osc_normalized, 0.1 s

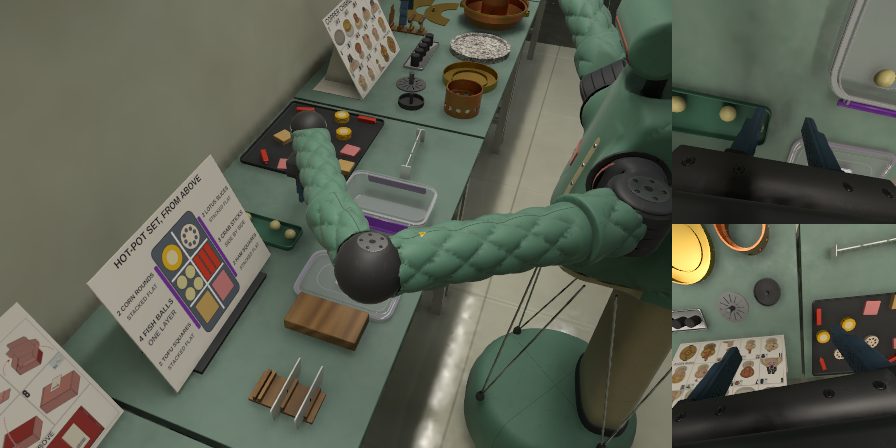R 653 -542 1158, 0 0 -100, 0 100 0, 110. L 765 105 919, -1 0 -100, -99 13 1, 46. Base. Camera 408 1195 1863, 19 -72 -67, -97 -26 0

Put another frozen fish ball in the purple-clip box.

[0.000, 0.000, 0.000, 0.000, 0.000, 0.000, -1.00, 0.134, 0.041, -0.025, 0.000, 0.000, 0.000, 0.16, 0.000, 0.000, 0.000]
